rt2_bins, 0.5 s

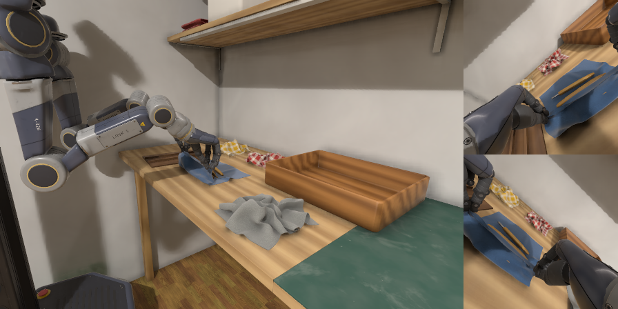R 504 -185 828, 20 5 -98, 95 23 21, 0, tips 12 43 125, 21 47 125, 4 51 126, -13 47 122, -28 49 109. L 492 24 833, 21 1 -98, -98 -4 -21, 0, tips 14 -40 126, 24 -48 125, 8 -53 126, -10 -43 56, -22 -42 51. Base. Camera 226 -893 1070, 44 86 -27, 89 -46 1

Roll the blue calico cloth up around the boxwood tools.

0 95 123 127 132 110 127 255 128 128 128 128 128 128 128 128 128 128 128 128 128 128 128 92 123 127 128 110 128 255 128 128 128 128 128 128 128 128 128 128 128 128 128 128 128 128 128 128
